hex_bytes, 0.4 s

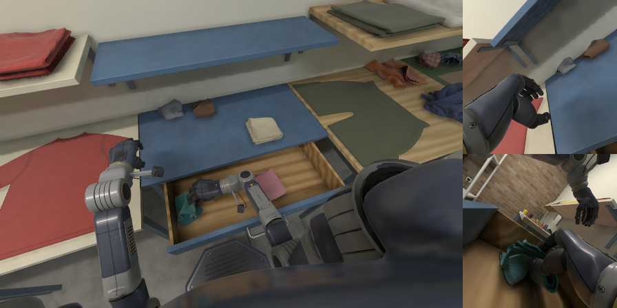R -157 684 229, -68 72 -13, -71 -69 -15, 4, tips 22 35 125, 21 55 127, 8 52 126, -12 47 121, -27 49 109. L -317 499 330, -14 89 44, 26 47 -84, 41, tips 15 -19 125, 21 -74 125, 4 -75 125, -12 -75 122, -28 -77 110. Base. Head -18 56. Camera 1431, 0 83 56, 100 0 0

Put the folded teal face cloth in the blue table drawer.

7DC6197E292D84479CFFF800800800800800800800800800800800800800800800800800800800800800930800800800800800800800800800800800800800800800800800800800800
